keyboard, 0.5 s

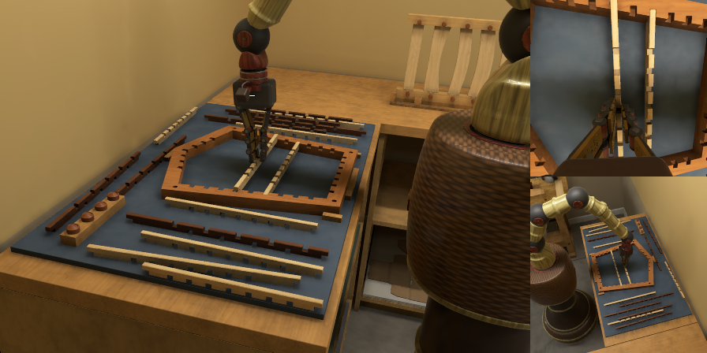R 4 479 1154, 9 100 -3, 96 -10 -27, 9. Base. Camera 537, 2 42 91, 100 -4 0

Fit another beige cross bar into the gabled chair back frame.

> d1 f4 w4 x9
